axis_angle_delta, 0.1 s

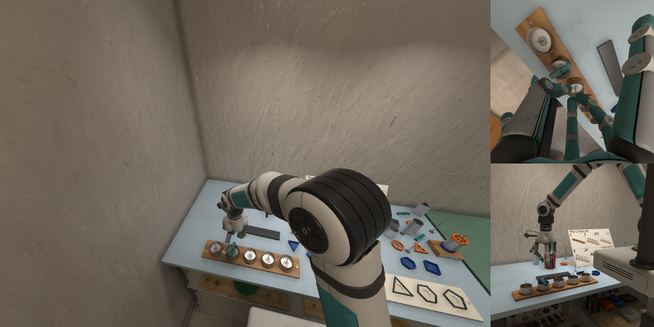R 427 325 1010, 6 0 -100, 7 -100 1, 13, tips 0 -15 145, 111 -36 131, 8 12 145, -8 11 146, -112 -36 130. Base. Camera 26 206 1709, 79 15 -59, 19 -98 0

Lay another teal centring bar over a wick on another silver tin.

position: 4.2 -3.0 1.6; rotation: -0.22 -0.78 0.58 6.9; gripper: 1.5; thumb: 0.0 -0.2 0.1; index: 0.2 -0.1 -0.2; middle: 0.1 0.1 0.1; ring: -0.1 0.1 0.1; little: -0.1 -0.1 -0.1
base: 0.0 0.0 0.0
